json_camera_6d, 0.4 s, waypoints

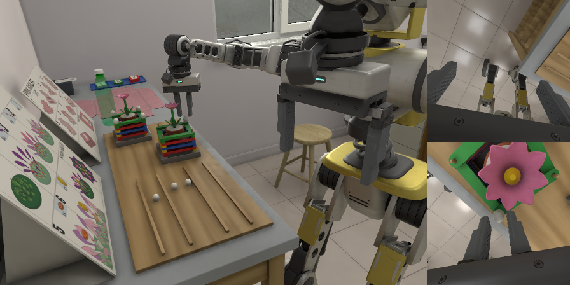R -93 -97 1007, 7 90 43, -99 0 15, 23. L 142 17 406, 7 90 43, -62 -30 72, 110. Base. Camera 1355, -7 -90 -43
{"right": {"position": [-0.093, -0.097, 1.007], "rotation": [-0.133, 0.437, -0.890, -0.989, 0.004, 0.150], "gripper": 0.023}, "left": {"position": [0.142, 0.017, 0.406], "rotation": [-0.779, 0.322, -0.537, -0.622, -0.300, 0.723], "gripper": 0.110}, "base": [0.000, 0.000, 0.000]}

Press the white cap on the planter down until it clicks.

{"right": {"position": [-0.091, -0.080, 1.015], "rotation": [-0.133, 0.437, -0.890, -0.989, 0.004, 0.149], "gripper": 0.023}, "left": {"position": [0.142, 0.018, 0.406], "rotation": [-0.779, 0.322, -0.537, -0.622, -0.300, 0.723], "gripper": 0.110}, "base": [0.000, 0.000, 0.000]}
